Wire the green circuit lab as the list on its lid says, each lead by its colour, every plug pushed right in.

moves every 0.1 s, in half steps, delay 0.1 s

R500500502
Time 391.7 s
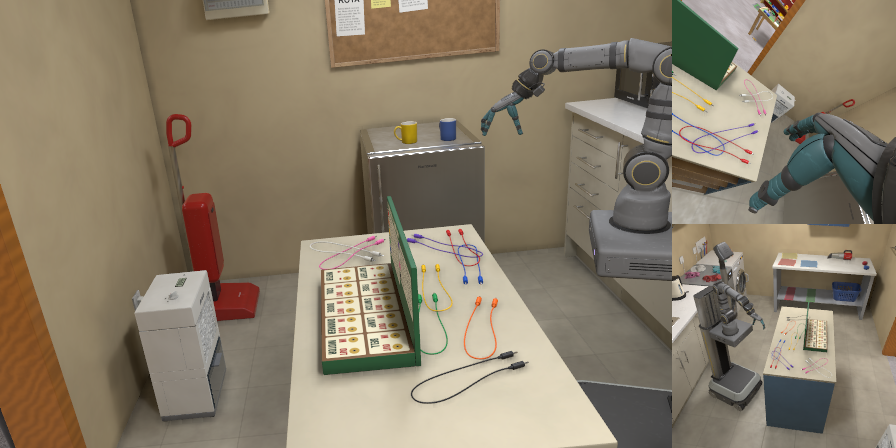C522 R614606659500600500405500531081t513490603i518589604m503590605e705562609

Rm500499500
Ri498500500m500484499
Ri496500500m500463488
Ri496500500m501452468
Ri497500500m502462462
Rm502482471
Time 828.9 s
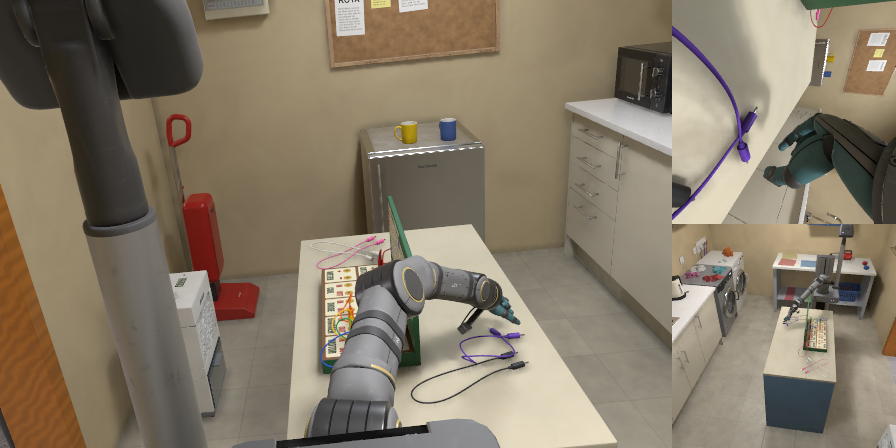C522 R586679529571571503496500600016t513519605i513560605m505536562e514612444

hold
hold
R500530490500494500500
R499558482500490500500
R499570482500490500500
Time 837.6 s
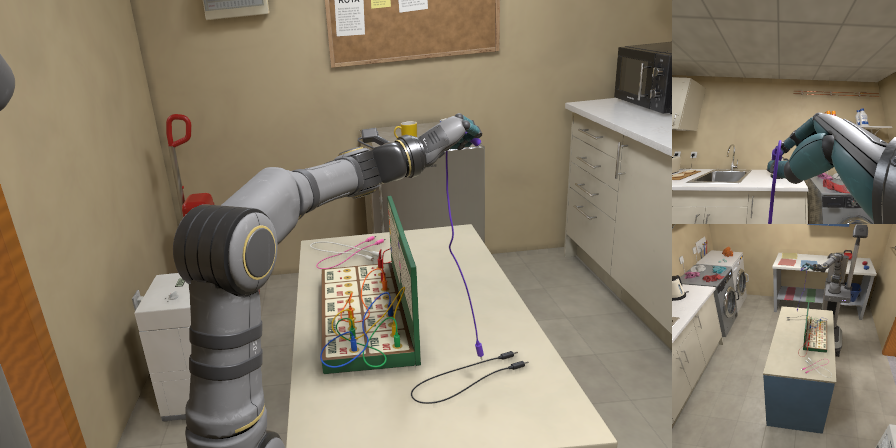C522 R555563479569535564566434465003t513527604i514548606m505537553e468563388

B502532443
B502536437
B502538432
B502541428
B503543424
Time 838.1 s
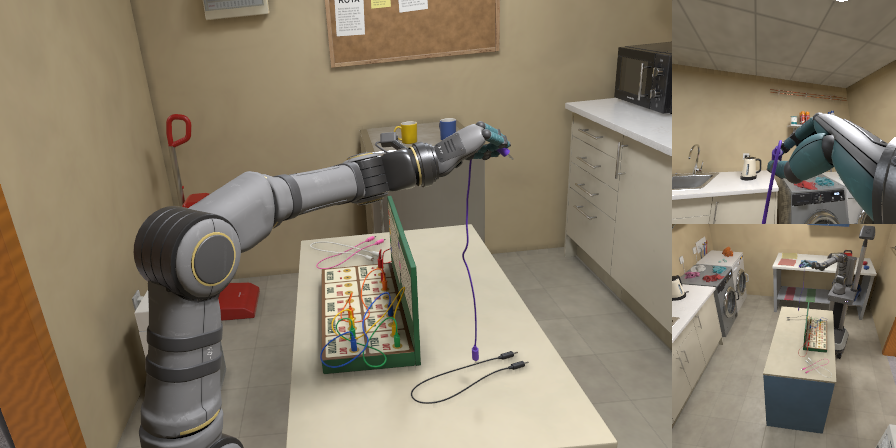C522 R560563462579535550559434454003t513527604i514548606m505537553e457563388

B504546420
B504547416
B504548414
B504549412
B504551411
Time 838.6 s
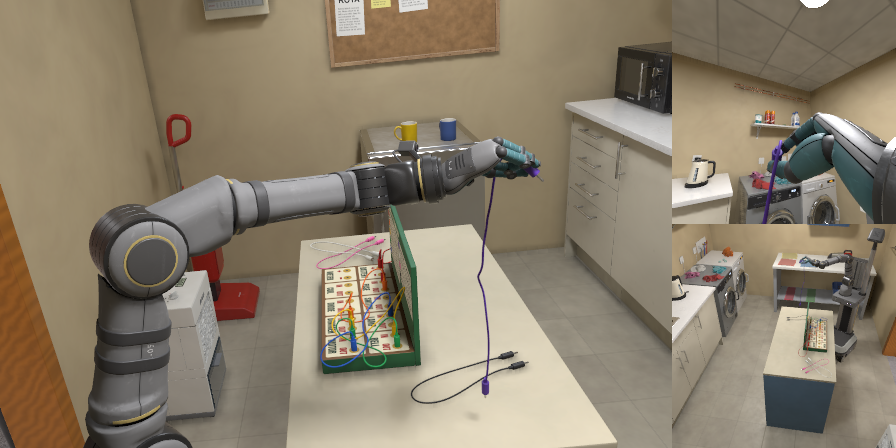C522 R562563432591535523542433438003t513527604i514548606m505537553e443563392

B504551410
B504551410
Rt500508498i501490497 B504551410
B504550411
B504549413
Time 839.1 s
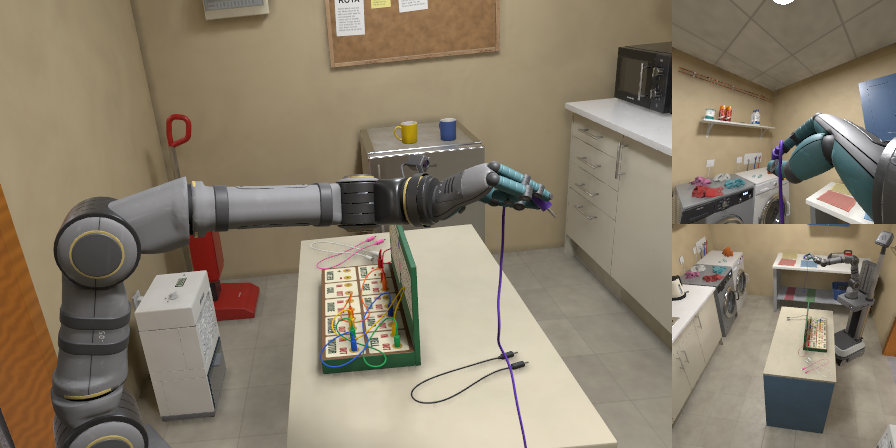C522 R555563402593535494520434428003t513527604i514548606m505537553e429563402

B504548415
B504547418
B503544421
B503542425
B503540429
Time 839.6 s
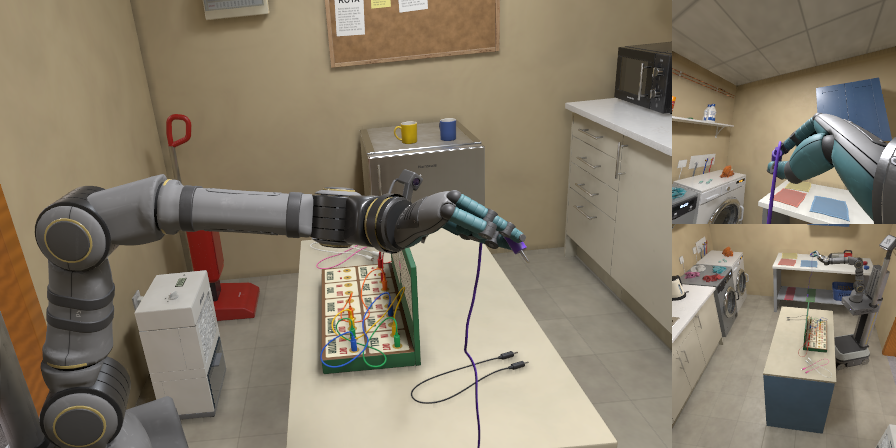C522 R539563377587535466498433425003t512527605i513547606m505537553e420563414

B502537435
B502534440
B501531446
B501527451
B501523458
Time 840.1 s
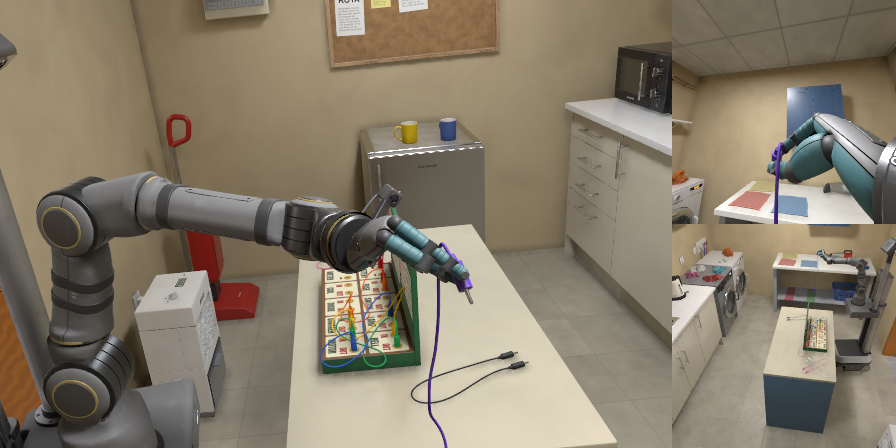C522 R523563362578535447481433428003t512527605i513547606m505537553e415563425

B501520465
B501516472
B500512479
B500508486
B500504493
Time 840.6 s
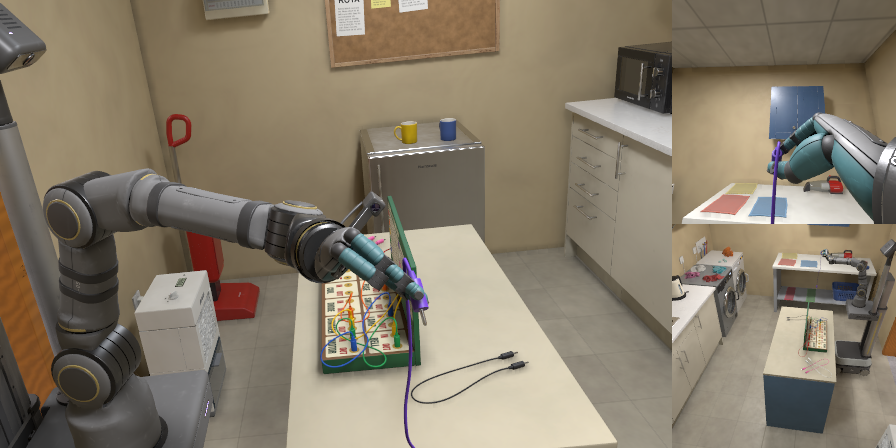C522 R514562356571535439473433430003t512527605i513547606m505537553e414563431

B500504498
B499510500
B498519501
B498528501
B498537500
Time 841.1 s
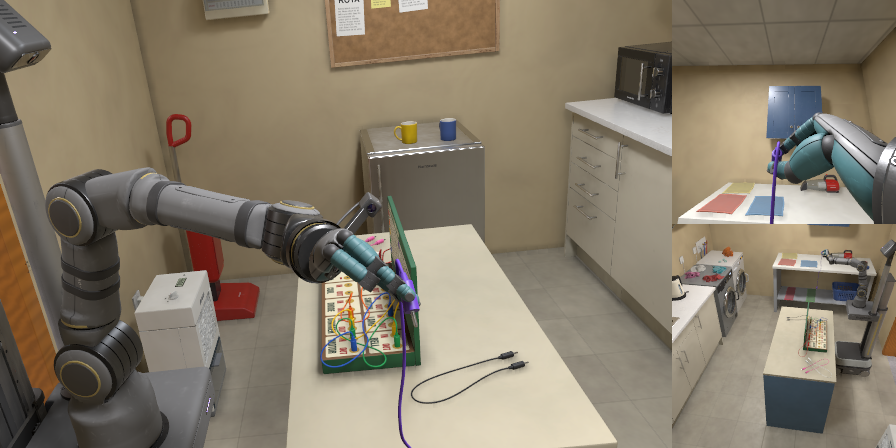C522 R512563358570535438472434431003t512527605i513547606m505537553e413563436

B497545500
B496552500
B496558501
B496563501
B496568501
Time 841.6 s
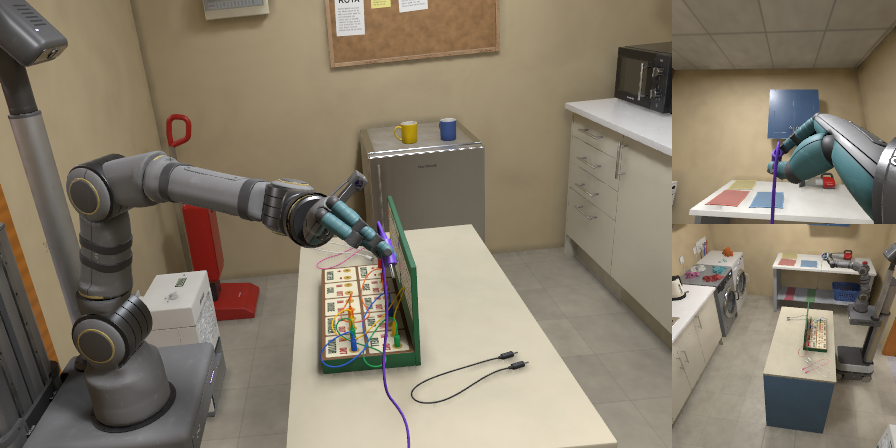C522 R510563382570535438472434431003t512527605i513547606m505537553e411563459

B495571501
B495574501
B495575501
B495575500
B495573500
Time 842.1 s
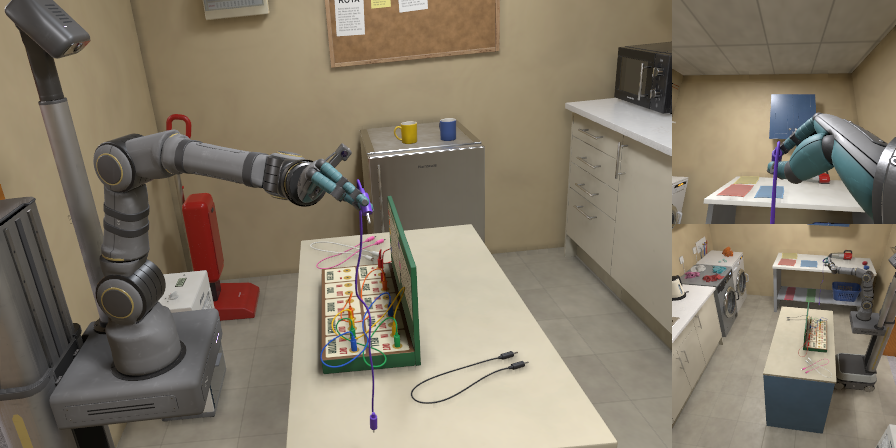C522 R506563419570535438472433431003t512527605i513547606m505537553e406563495

B495571500
B495568501
B495564501
B496558501
B497552500
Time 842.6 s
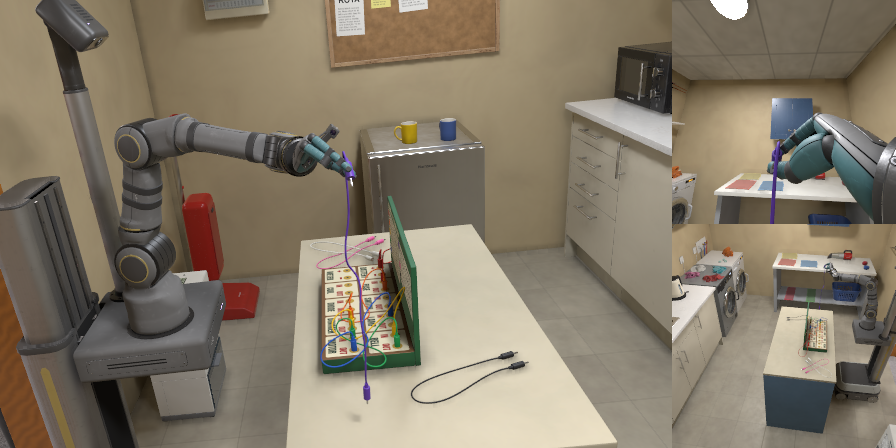C522 R502563452570535438472433431003t512527605i513547606m505537553e402563531

B497545500
B497537500
B498528501
B499520501
B500511500
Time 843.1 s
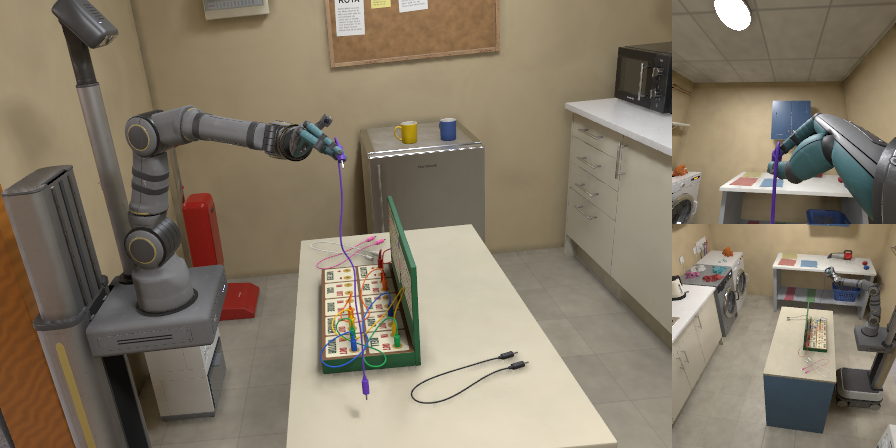C522 R499562477570535438472433431003t512527605i513547606m505537553e399563553

hold
hold
hold
hold
hold
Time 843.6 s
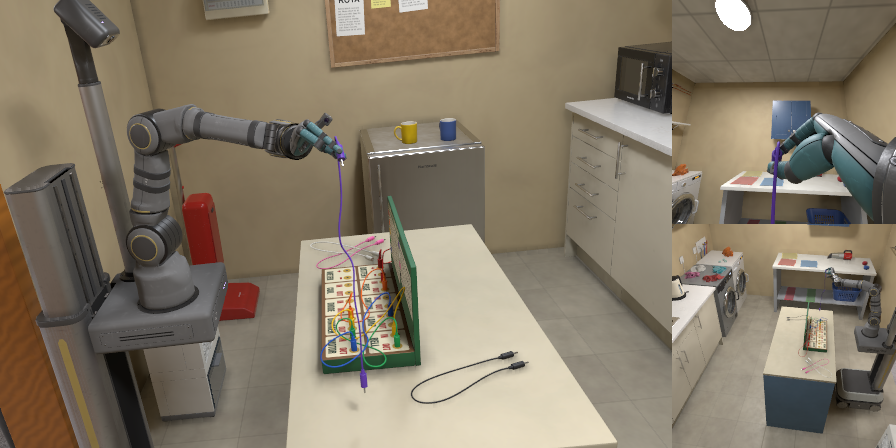C522 R499563479570535438472434431003t512527605i513547606m505537553e399563555

hold
hold
R510516500502500502500
R520536501506498503500
R540572503513496504500
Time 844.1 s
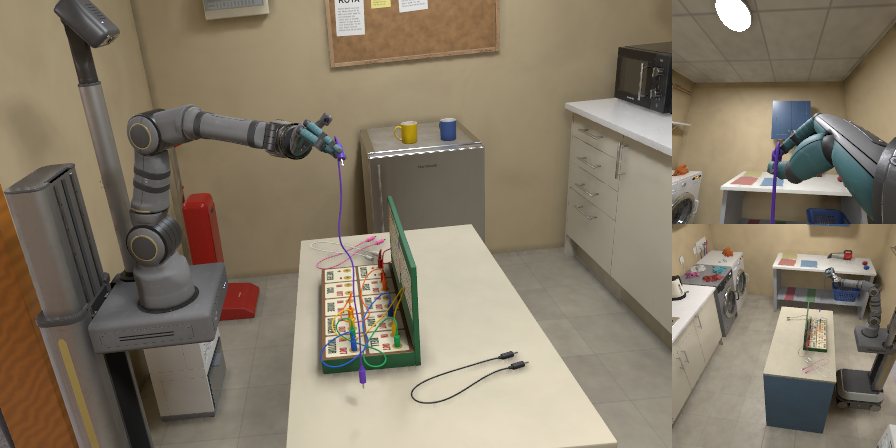C522 R499563479570535438472434431003t512527605i513547606m505537553e399563555

R556604508521492506500
R562630519530490505500
R559646534536488504500
R543648554542488501500
R526646571545488498500
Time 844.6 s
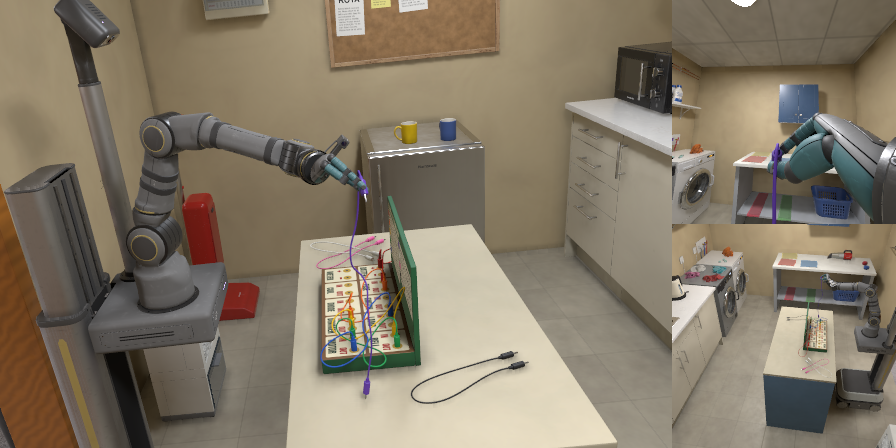C522 R508582482572545447478443421003t512527605i513547606m505537553e407565554

R512638585549488496500
R499632591549490496500t501511497i502489496
R490628594551492497500t501513496i502487495
R488626595549494498500t502514496i503485494
R488626595547498500500t502516495i503484494m500500499
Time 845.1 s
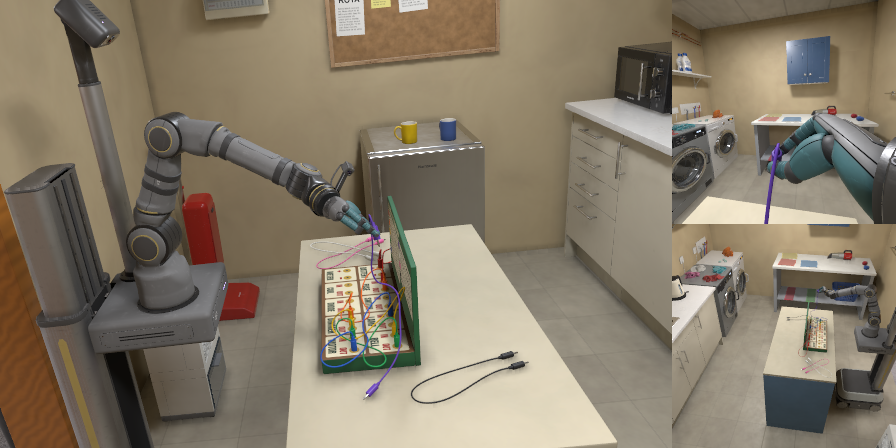C522 R511607496576556467483468407003t512527605i513547606m505537553e408565556

R490626596542500501500t502518494i503483493
R494630594536500504500i501482492
R500634597529500507500t502516495i500483493
R506638596523498510500t502511497i500488495
R510640595516496511500t503509498i498491497
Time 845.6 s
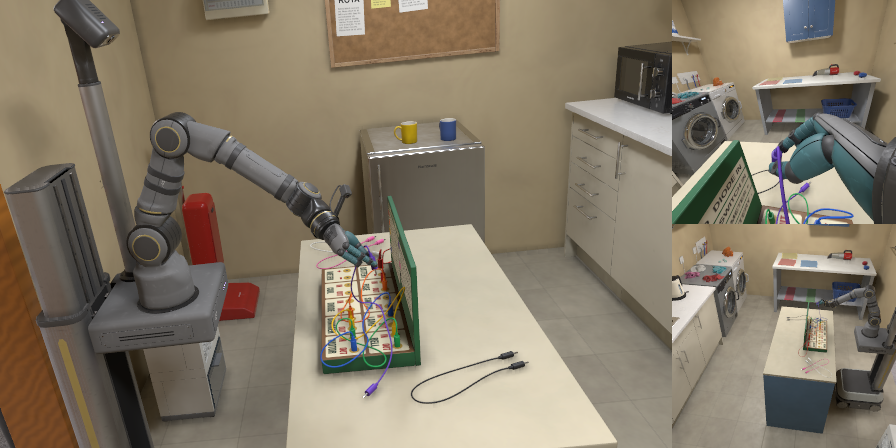C522 R510632515577562485484496401002t511527604i516546606m505537553e411566558

R510636581508494514500
R510624563500494514500m500500501
R505592539496494513500
R503558519
R501528508
